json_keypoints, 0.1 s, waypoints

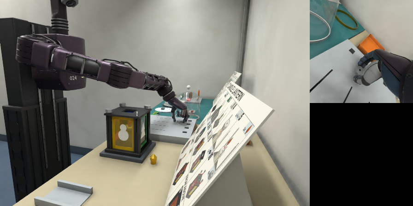R 540 206 15, 0 1 -100, 100 9 0, 31, tips 13 17 104, 20 61 105, 5 61 105, -9 34 56, -18 33 50. Base. Camera 691 -719 287, -28 94 -20, 96 29 2
{"arm": {"points": [540.2, 205.3, 134.7, 514.5, 203.6, 14.8, 565.2, 208.1, 14.6], "thumb": [12.6, 17.3, 103.9], "index": [20.2, 60.9, 105.1], "middle": [5.1, 60.6, 105.1], "ring": [-8.6, 33.5, 55.5], "little": [-18.2, 33.0, 49.8]}, "base": [0.0, 0.0, 0.000]}

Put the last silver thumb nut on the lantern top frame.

{"arm": {"points": [540.3, 206.0, 135.7, 517.2, 203.4, 15.8, 562.8, 207.0, 15.7], "thumb": [12.6, 21.3, 103.9], "index": [20.2, 56.9, 105.1], "middle": [5.1, 55.6, 105.1], "ring": [-8.6, 33.5, 55.4], "little": [-17.8, 33.0, 49.6]}}
